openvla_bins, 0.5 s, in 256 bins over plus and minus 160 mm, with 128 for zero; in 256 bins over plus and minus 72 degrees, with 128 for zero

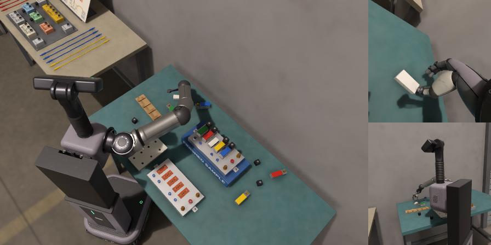R -12 -189 1767, -3 51 86, 5 -86 51, 36, tips 13 15 105, 20 64 106, 5 64 106, -8 34 55. Base. Camera 2323, 4 -51 -86

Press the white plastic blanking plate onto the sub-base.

122 134 131 128 128 128 114 128 128 128 128 128 128 128 128 128 128 128 128 128 128 128
